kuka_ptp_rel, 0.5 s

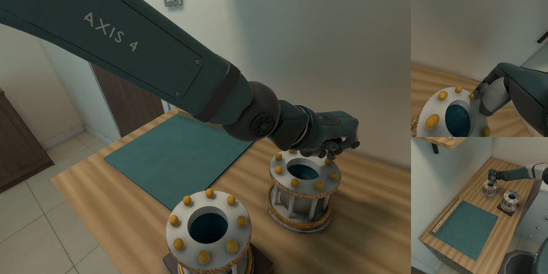R joints 21 46 87 -10 6, 751 -245 141, 35 -7 -94, 84 -41 34, 0, tips 21 44 80, 17 48 124, 6 44 74. Torso joints 620. Base. Camera 403 -362 425, 44 70 -57, 79 -61 -13

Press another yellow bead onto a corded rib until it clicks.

PTP_REL {A1 0.03, A2 0.87, A3 -1.61, A4 2.78, A5 0.26}
SET_index({index_x -0.7, index_y 1.2, index_z 0.6})
